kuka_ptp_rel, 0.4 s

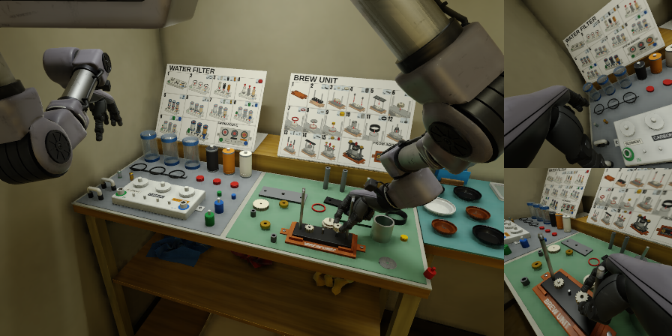R joints -29 43 84 99 -36 -36, 249 -421 60, -9 49 -87, 100 6 -7, 6, tips 14 32 124, 22 60 125, 5 45 63, -12 43 55, -28 40 51. L joints -5 -12 117 -9 -74 -5, 436 224 236, 0 0 -100, -100 0 0, 96, tips 15 12 123, 26 -105 124, 5 -106 125, -16 -106 122, -40 -102 103. Torso joints 720. Base. Camera -415 -207 569, 88 2 -47, 3 -100 1

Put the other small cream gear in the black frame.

R: PTP_REL {A1 1.09, A2 -1.03, A3 -1.57, A4 -0.96, A5 -0.77, A6 -0.57}
R: GRIP(0.0)
R: SET_thumb({thumb_x 2.0, thumb_y 0.3, thumb_z -0.2})
